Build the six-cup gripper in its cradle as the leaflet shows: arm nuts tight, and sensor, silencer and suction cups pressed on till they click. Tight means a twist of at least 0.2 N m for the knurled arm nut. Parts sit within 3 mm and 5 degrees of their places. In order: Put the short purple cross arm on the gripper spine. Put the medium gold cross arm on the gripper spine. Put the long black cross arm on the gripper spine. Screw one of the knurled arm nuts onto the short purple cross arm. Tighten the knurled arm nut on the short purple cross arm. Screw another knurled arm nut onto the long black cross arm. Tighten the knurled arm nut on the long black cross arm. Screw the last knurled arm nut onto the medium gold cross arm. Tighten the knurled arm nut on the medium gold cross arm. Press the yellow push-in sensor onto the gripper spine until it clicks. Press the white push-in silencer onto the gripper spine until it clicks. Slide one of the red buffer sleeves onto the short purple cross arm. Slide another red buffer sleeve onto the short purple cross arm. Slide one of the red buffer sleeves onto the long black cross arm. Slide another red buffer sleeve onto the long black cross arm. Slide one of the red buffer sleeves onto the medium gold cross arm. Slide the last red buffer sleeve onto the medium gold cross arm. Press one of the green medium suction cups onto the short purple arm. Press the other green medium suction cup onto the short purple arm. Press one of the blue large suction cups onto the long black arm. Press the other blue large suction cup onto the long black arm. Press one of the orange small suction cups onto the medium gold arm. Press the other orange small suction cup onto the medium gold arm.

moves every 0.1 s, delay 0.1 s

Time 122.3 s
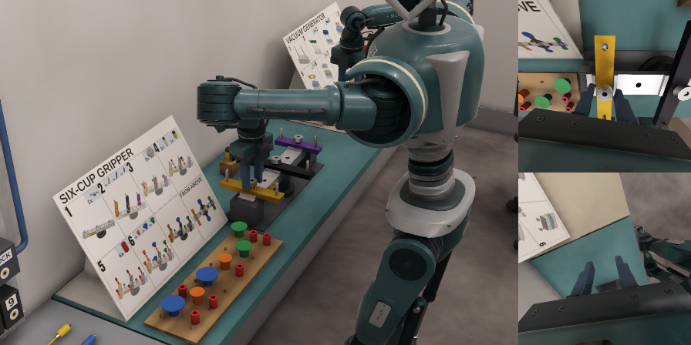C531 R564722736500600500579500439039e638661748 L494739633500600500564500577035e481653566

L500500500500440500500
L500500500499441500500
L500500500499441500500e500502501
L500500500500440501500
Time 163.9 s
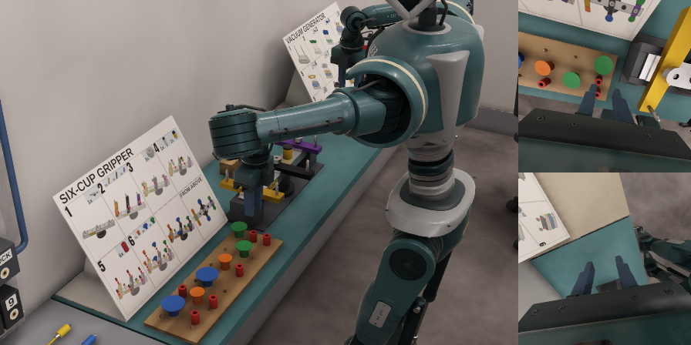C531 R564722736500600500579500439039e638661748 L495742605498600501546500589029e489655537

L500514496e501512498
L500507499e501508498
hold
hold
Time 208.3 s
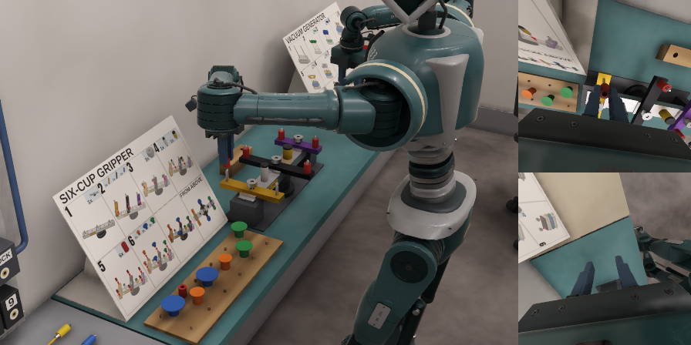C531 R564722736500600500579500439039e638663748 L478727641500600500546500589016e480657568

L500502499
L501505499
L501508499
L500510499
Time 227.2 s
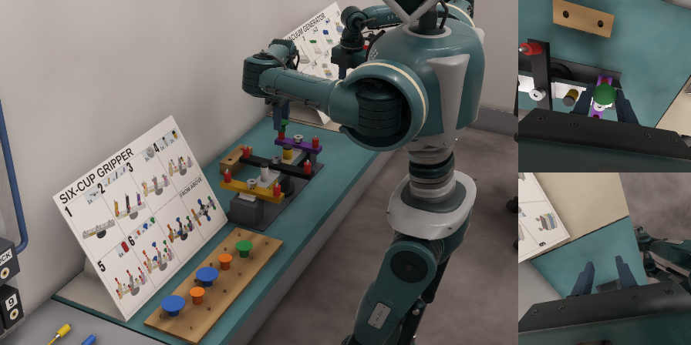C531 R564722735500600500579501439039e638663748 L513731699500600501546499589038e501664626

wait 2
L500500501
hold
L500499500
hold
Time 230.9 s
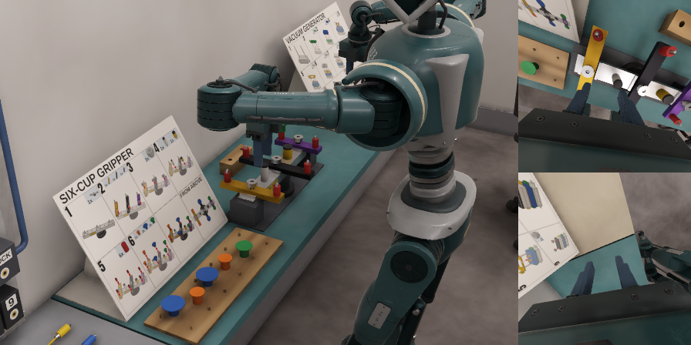C531 R571722749500600500579500439039e645658744 L500726641499600500535500594050e480657567

L485510433499495500500
L485513434499495500500
L486516436499496500500
L488521444499497500500
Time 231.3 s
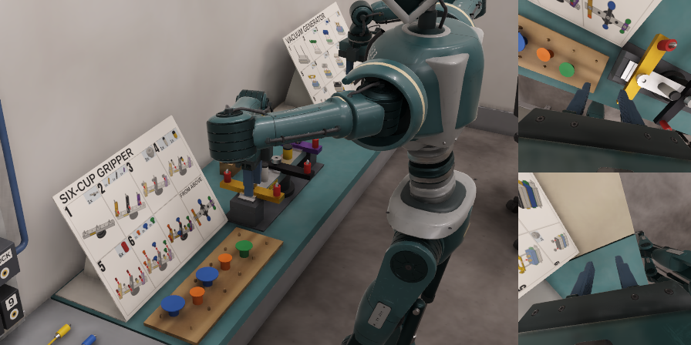C531 R571722749500600500579500439039e645658745 L494731610499600500528500596050e489658537

L490526455499497500500
L493529470499497500500
L496529482500497500500
L498523492
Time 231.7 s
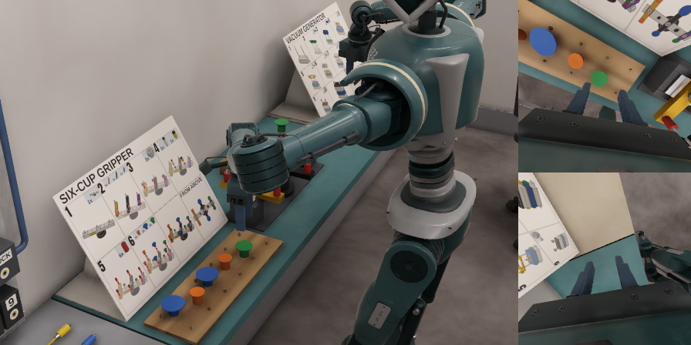C531 R571722749500600500579500439039e645658745 L490741590500600500523501597050e501662521

L499516497
L500508499
hold
L500500500
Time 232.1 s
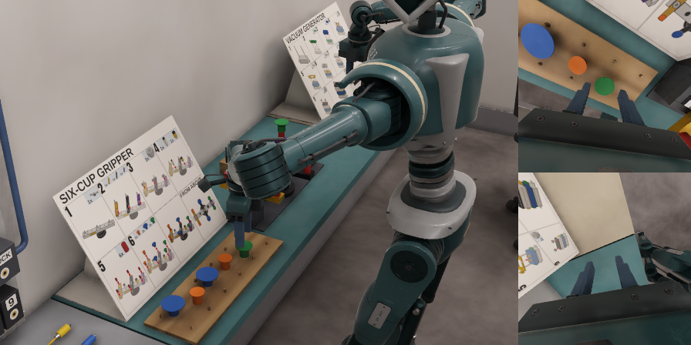C531 R571722749500600500579500439039e645658745 L489748588500600500522500598050e501664520

hold
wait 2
L500505500
L501510500
L501515500e495501505
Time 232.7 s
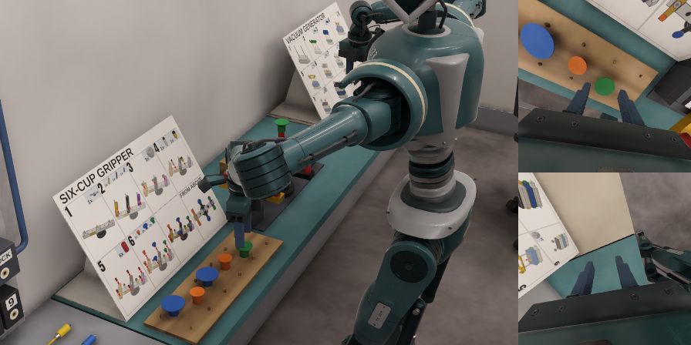C531 R571722749500600500579500439039e645658745 L489749588499600500522500598050e501664521

L501516501
L500512501
L500508500
L500504499
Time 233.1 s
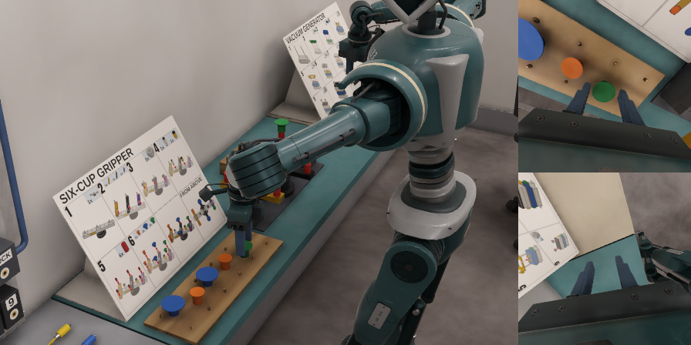C531 R571723749500600500579500439039e645659745 L490754588500600500522500598050e499665523

L500503500
hold
hold
hold
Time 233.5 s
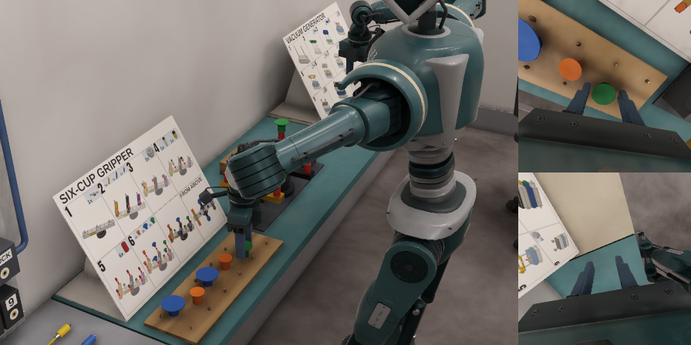C531 R571722749500600500579500439039e645659745 L489756588499600500522500598050e499666523

L500500499500500500481
hold
L500500500
hold
hold
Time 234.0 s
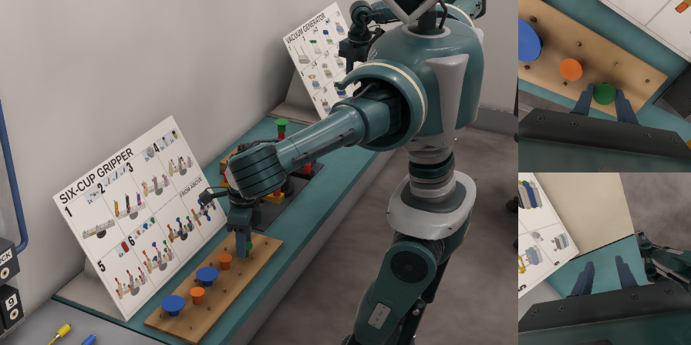C531 R571722749500600500579500439039e645659745 L489756588499600500522500598038e499666523

hold
hold
hold
L500491500
L500480500
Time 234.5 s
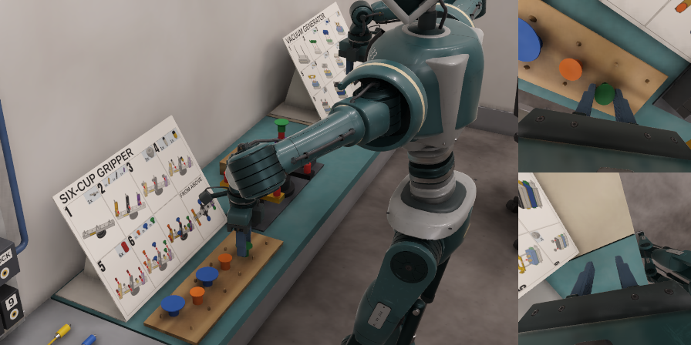C531 R571722749500600500579500439039e645659745 L489756588499600500522500598033e499666523

L501465502
L503454506500499500500
L506450514
L510452523499498500500
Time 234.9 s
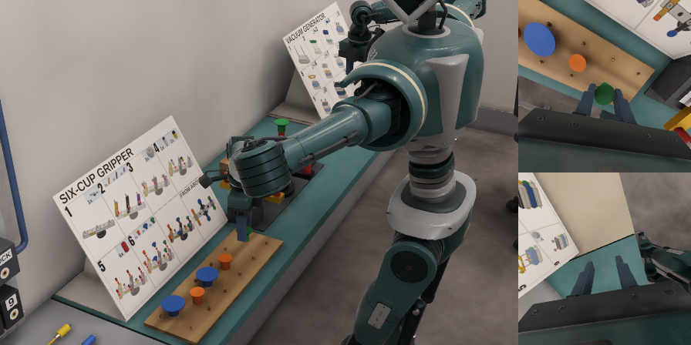C531 R571722749500600500579500439039e645659745 L490743589499600500521500598033e502663520

L516460534499497500500e478486527
L521470544500496499500e470485541
L525482553500496499500e465488555
L528491559500496500500e465491568
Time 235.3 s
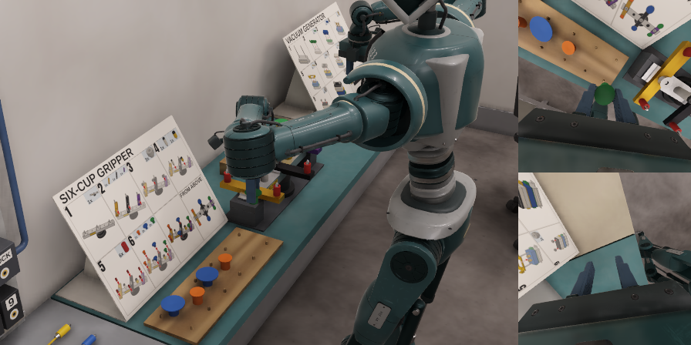C531 R571722749500600500579500439039e645659745 L496726602499600500517500598033e494657529

L530496561500496500500e471494576
L531497562501495500500e479497577
L531498563501495500500e487499577
L530498564501495500500e496500578
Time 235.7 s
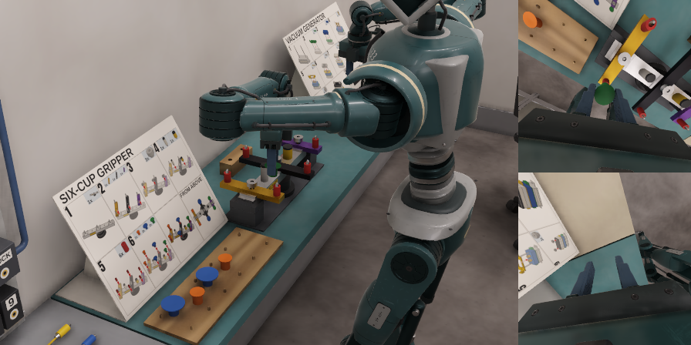C531 R571722749500600500579500439039e645659745 L508723627499600499511501599033e482654560

L530498564501495499500e504500574
L530498563501496499500e512502572
L530497563501496500500
L529498562501496500500
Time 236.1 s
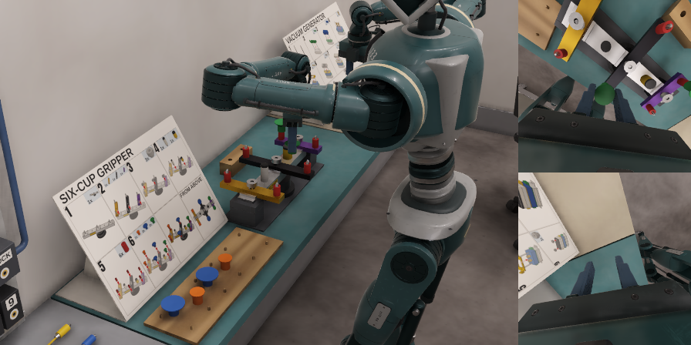C531 R571723749500600500579500439039e645659745 L520722654500600499504501600033e482654591

L527500558501496500500
L524503551501496500500
L519507541501497500500
L514510532501497500500
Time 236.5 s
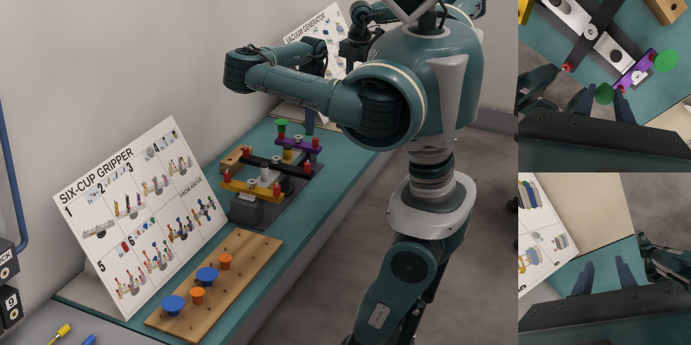C531 R571722749500600500579500439039e645659745 L532722678500600499498501600033e493656616

L507512521
L503511511
L500507504
hold
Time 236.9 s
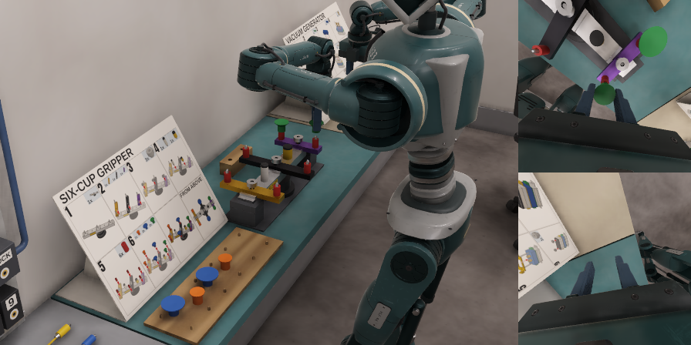C531 R571723749500600500579500439039e645659745 L536726687500600499496501600034e499659624

hold
hold
L500500500500500500493
hold
hold
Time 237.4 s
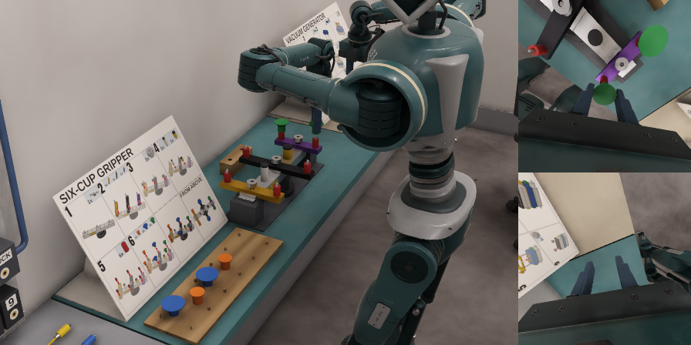C531 R571722749500600500579500439039e645659744 L536727688500600500496500600038e499660624

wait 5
L499501499
L499502498
L499504498501500500500
L500505499
L500506500
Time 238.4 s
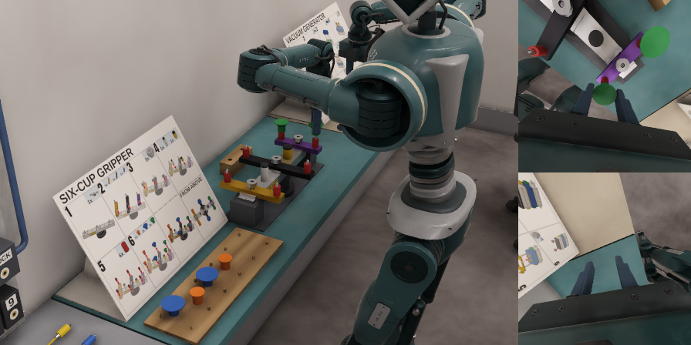C531 R571722749500600500579500439039e645659744 L536728687500600500496500600038e498660624

L500506500
L500506500
L500505500
L500505500
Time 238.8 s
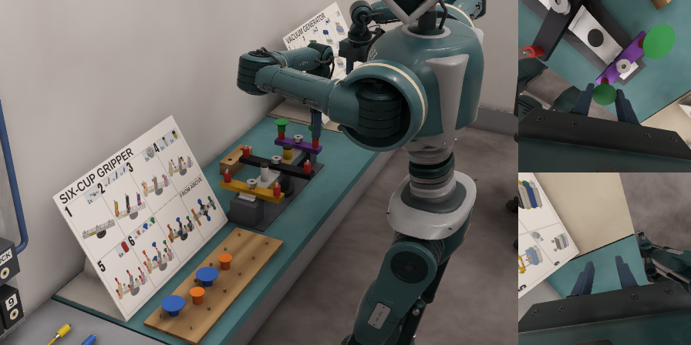C531 R571722749500600500579500439039e645659744 L536730687500600501496499600038e498661624

L500504500
L500505500
L500508500
L500510500
L500500501
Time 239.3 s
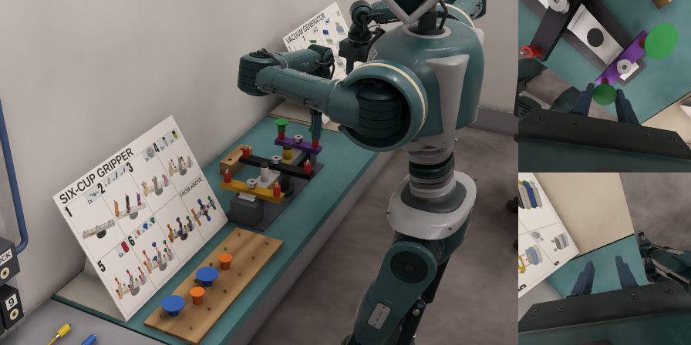C531 R571722749500600500579501439039e645659745 L536731687500600501496499600038e499662624

L500500500
hold
hold
hold
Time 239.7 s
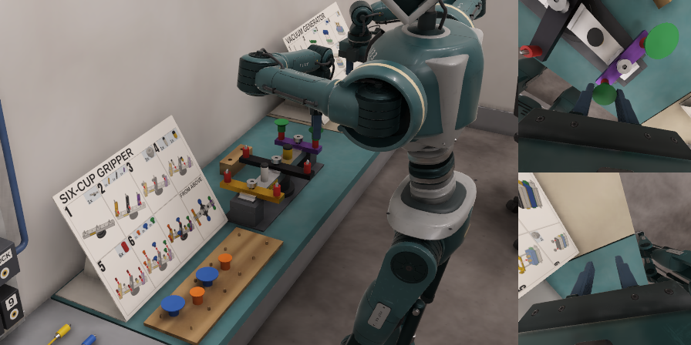C531 R571723749500600500579500439039e645659745 L536731687500600500496500600038e499662624

hold
L499498500
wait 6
L500500500
hold
hold
hold
L500500500500500500512
hold
hold
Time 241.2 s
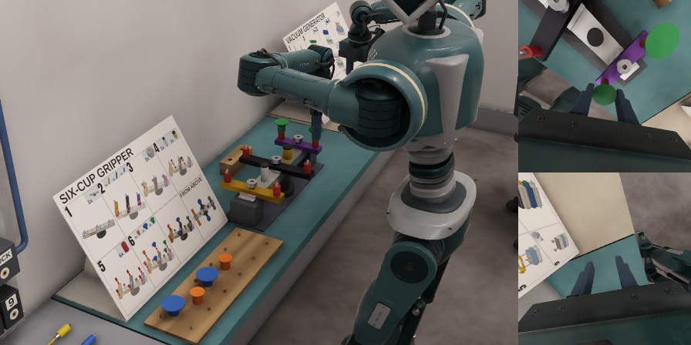C531 R571722749500600500579500439039e645659744 L536731687500600500496500600039e499662624

hold
hold
hold
L500490500
L498478498
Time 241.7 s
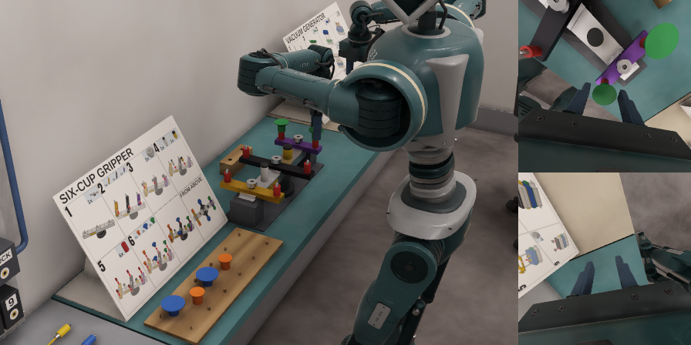C531 R571722749500600500579500439039e645659744 L536731687500600500496500600050e499662624

L495470492500499500500
L490470483
L481479466499498500500
L473491451499498500503
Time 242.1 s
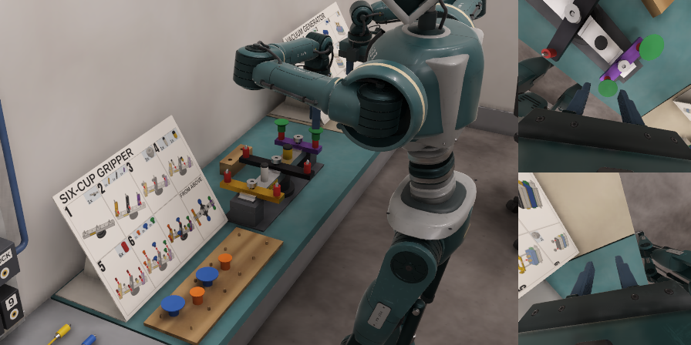C531 R571723749500600500579500439039e645659744 L534721684500600501495499600050e496656620

L468503440500497500500
L466510437500497500500
L466514437499497500500
L467515437499496500500
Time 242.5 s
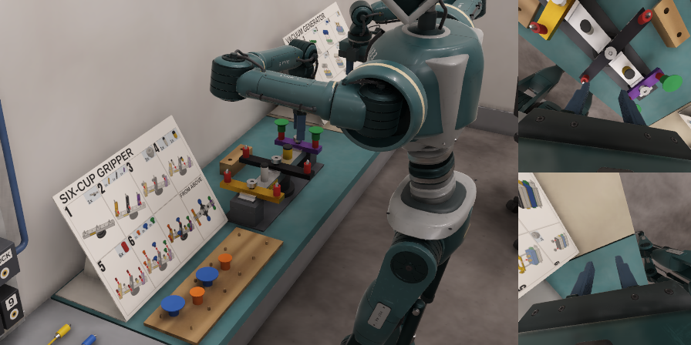C531 R571722749500600500579500439039e645659744 L522720661500600501491499600053e484654597

L467516436499496500500
L466515436499496500503e500503424
L466515437499496500500
L466515437499496500500
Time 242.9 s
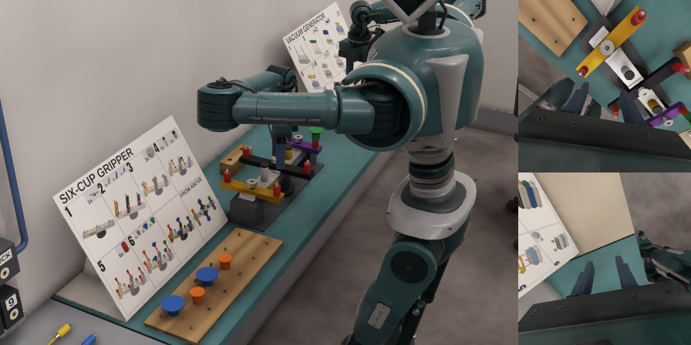C531 R571722749500600500579500439039e645659744 L508726634500600501486499599056e480657566

L467515437499496499500
L467515437499496500500
L467515437499496500500
L467515437499496500500
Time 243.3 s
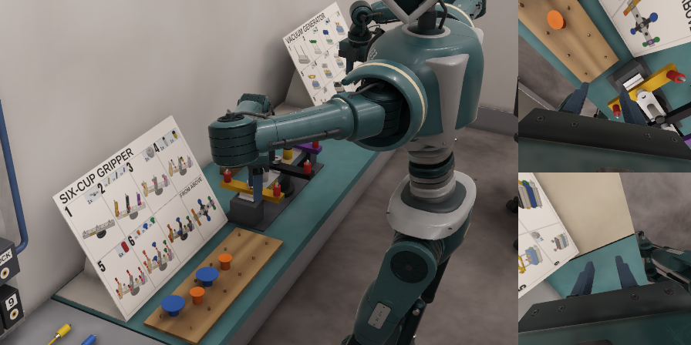C531 R571722749500600500579500439039e645658744 L494732608500600501480499598056e490660535

L466514438499496500500
L467515438499496500503
L469515443500496500500
L472516449500497501500
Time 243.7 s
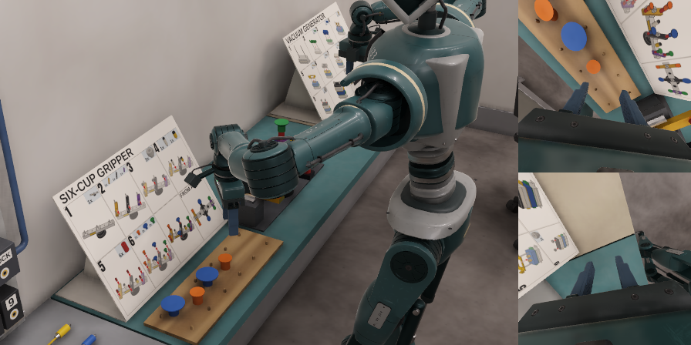C531 R571722749500600500579500439039e645658744 L482737585500600500475500597057e507662515

L478517460499498501500
L484518470499498500500
L490516482
L495513490
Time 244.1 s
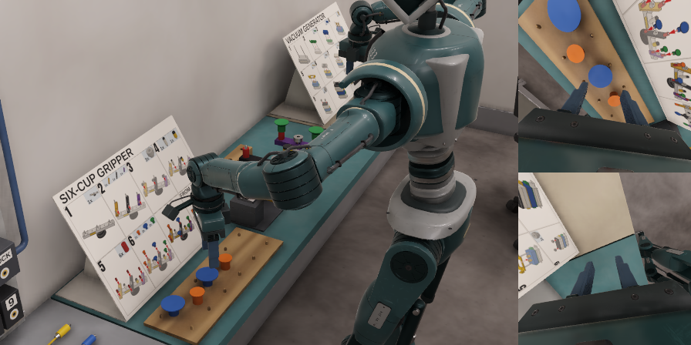C531 R571722749500600500579500439039e645658744 L471745564500600500471500596059e514662509

L498508497
hold
hold
hold
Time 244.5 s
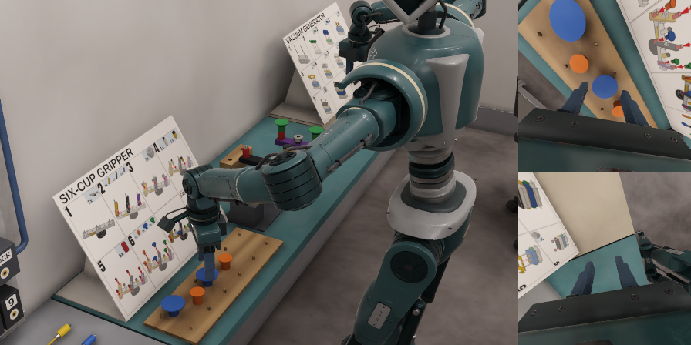C531 R571722749500600500579500439039e645659745 L470749561500600500470500595059e514663510

hold
L500504500500499500500
L500509501
L500514501
L500515501
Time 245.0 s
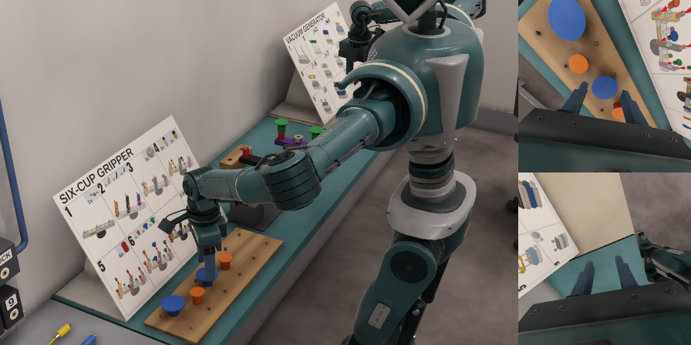C531 R571722749500600500579500439039e645659745 L470751562500600500470500595059e513663510

L500512500
L500507500
L500504500
L500503500
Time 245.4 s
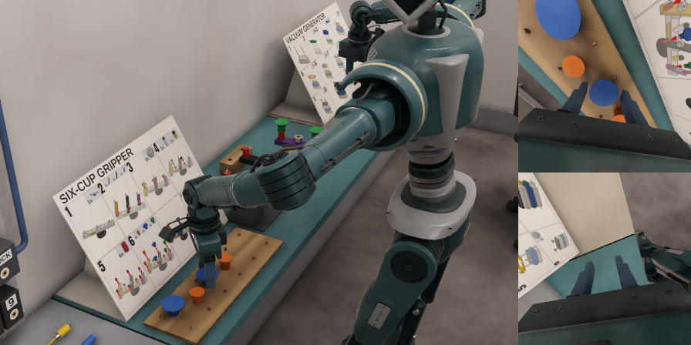C531 R571722749500600500579500439039e645659745 L470756562500600500469500595059e511664511

hold
hold
L500500500500500500480
hold
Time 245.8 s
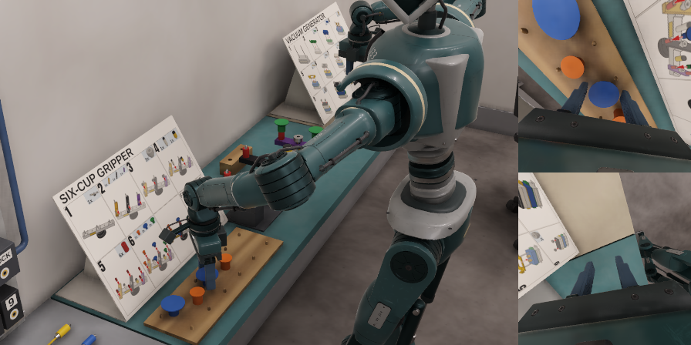C531 R571722749500600500579500439039e645659745 L470756562500600500469500595059e511664512

hold
hold
hold
hold
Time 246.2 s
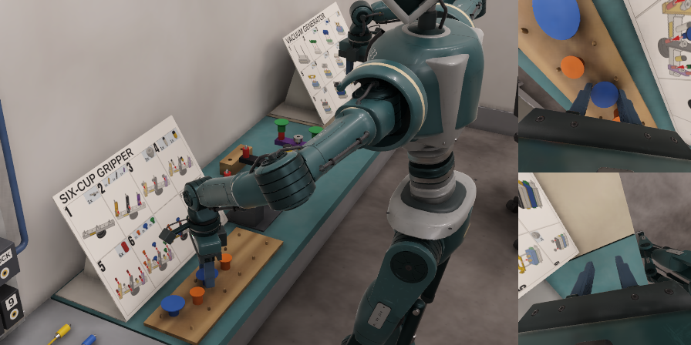C531 R571722749500600500579500439039e645659745 L470756562500600500469500595043e511664512

hold
hold
L500492500
L500482501
L501471507500501501500
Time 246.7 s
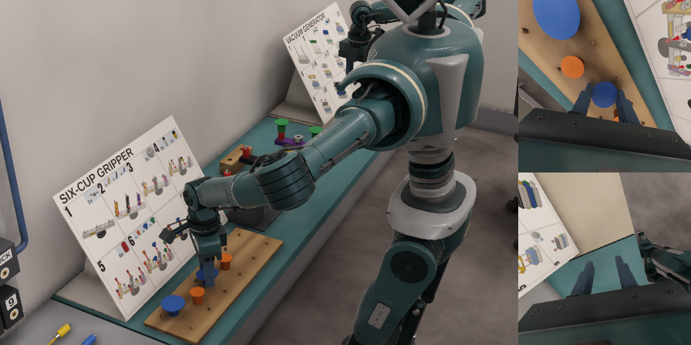C531 R571722749500600500579500439039e645659745 L470755562500600500469500595041e511664511

L503464516500503500500
L505464533500506500500
Re500501500 L508469548500508500500e477493518
L510476558500510500500
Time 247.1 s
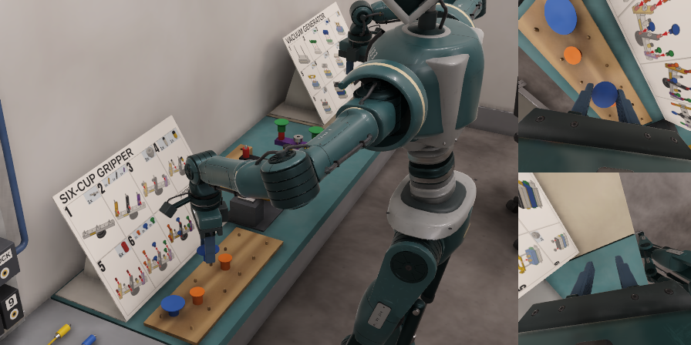C531 R571722749500600500579500439039e645659745 L471742569500600500474500596041e512662511

L510481562500511500500
L512486564500512499500
L511487564500512500500e463492549
L511487564500513500500e466490554
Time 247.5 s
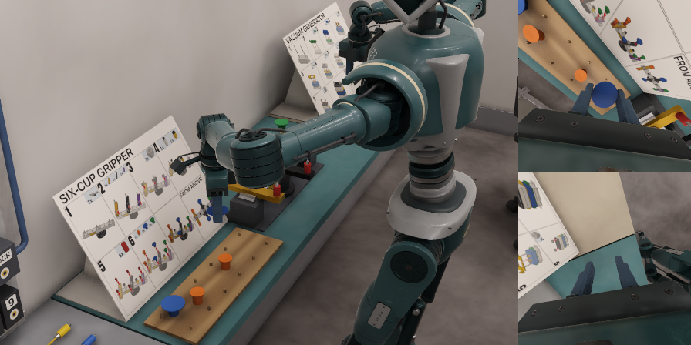C531 R571722749500600500579500439039e645659745 L475734591499600500487500599041e497660525

L511486564501514500500e471491557
L511486565501514500500e476493559
L511486564501514500500e482494559
L511486564500514500500e487493562
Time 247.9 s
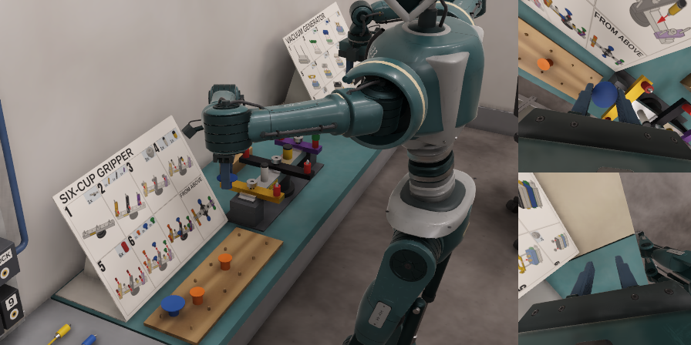C531 R571722749500600500579500439039e645658745 L480728621500600500508500600041e484656549

L511486564500513500500
L511486565501513500500
L511490562501512500500
L510494557501511500500
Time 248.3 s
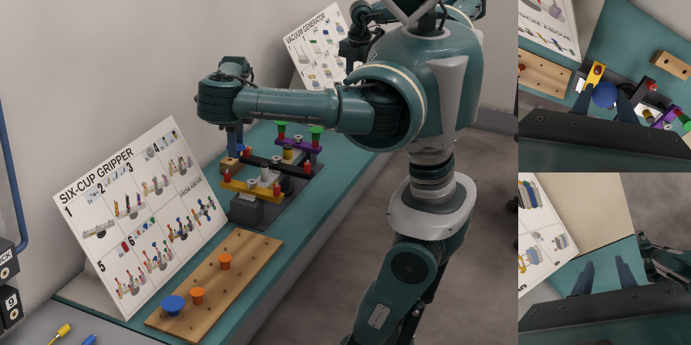C531 R571722749500600501579501439039e646659744 L484722648500600500528501596041e480654575

L509500550500510500500
L507508539500509500500
L504514528501508500500
L501515515
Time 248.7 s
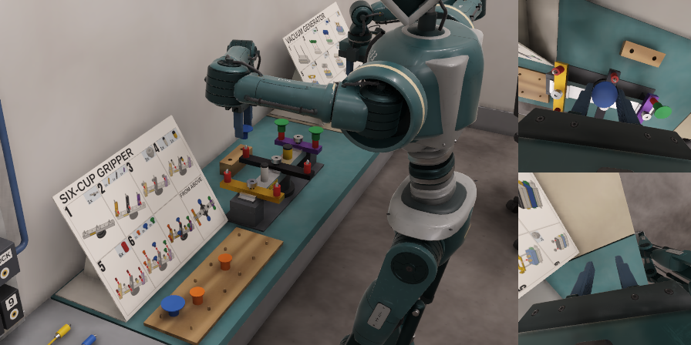C531 R571722749500600500579500439039e646659744 L488721669500600499542501591041e484655596

L500513506
L500508501
L500503500
hold
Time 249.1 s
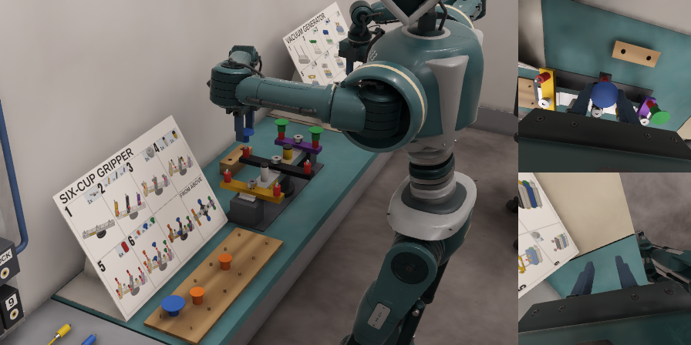C531 R571722749500600500579500439039e646659744 L488726674500600500545500589043e485659600

hold
hold
hold
hold
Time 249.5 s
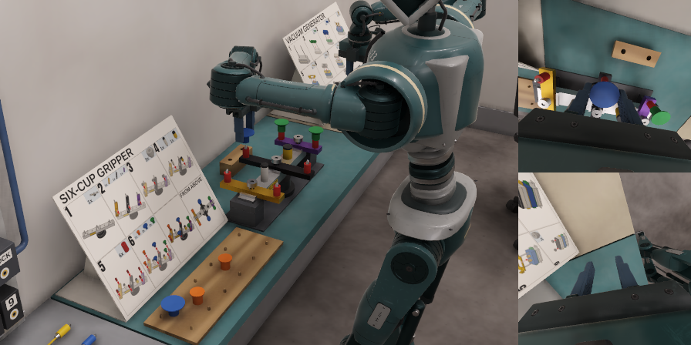C531 R571722749500600500579500439039e646659744 L488726673500600500545500589047e485659600

L501502499500500500490
L502504499
L502505499
L501505500
L501506500
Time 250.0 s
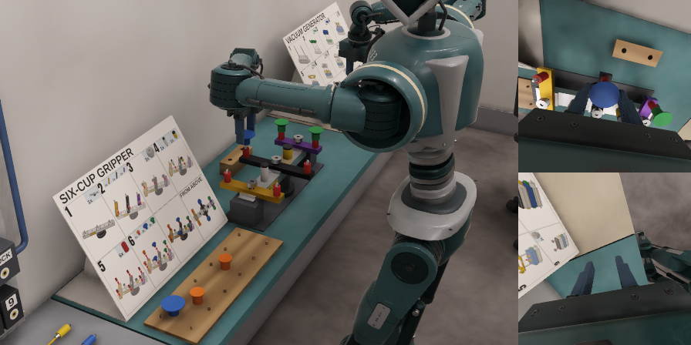C531 R571722749500600500579500439039e646659744 L489728673500600500545500589048e485659600

L500506500
L500506500
L500504500
L500504500
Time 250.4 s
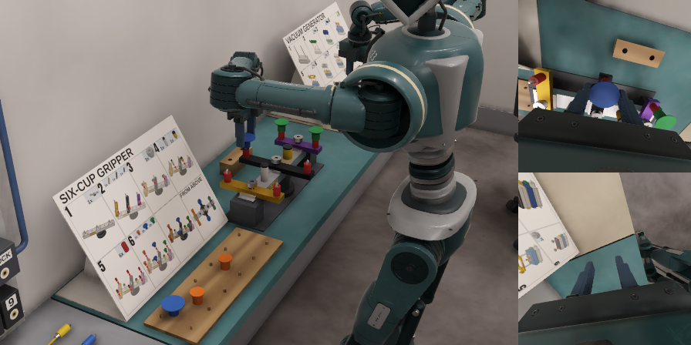C531 R571722749500600500579500439039e646659744 L489730673500600500545500589048e485661600

L500504500
L501506500
L501507500
L501509500
